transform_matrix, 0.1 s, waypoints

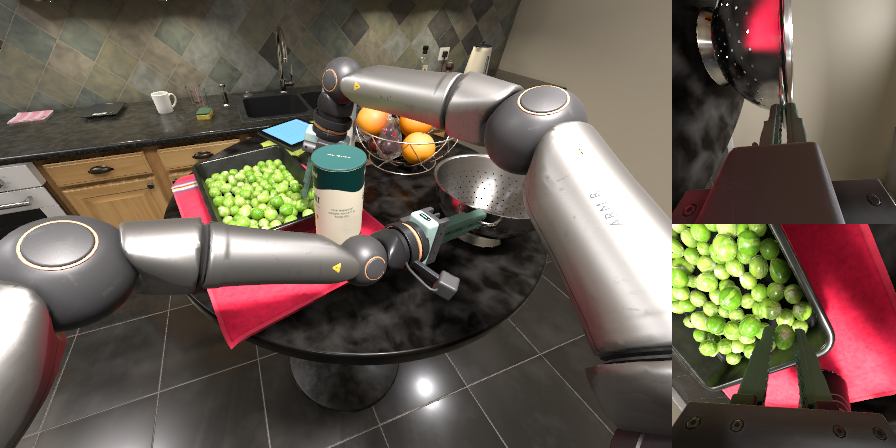R 602 -146 82, 9 25 -96, -42 -87 -26, 22. L 380 -368 121, 16 -98 -8, 5 -8 100, 5. Camera 120 -28 416, 72 -25 -65, -33 -94 0
right matrix: 0.903 -0.419 0.093 0.602 -0.429 -0.869 0.246 -0.146 -0.022 -0.262 -0.965 0.082; gripper: 0.022
left matrix: 0.986 0.050 0.157 0.380 0.160 -0.076 -0.984 -0.368 -0.037 0.996 -0.083 0.121; gripper: 0.005

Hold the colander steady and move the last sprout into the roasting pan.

right matrix: 0.897 -0.433 0.091 0.603 -0.441 -0.864 0.244 -0.143 -0.027 -0.259 -0.966 0.060; gripper: 0.021
left matrix: 0.985 0.049 0.163 0.380 0.167 -0.081 -0.983 -0.368 -0.035 0.996 -0.088 0.122; gripper: 0.000
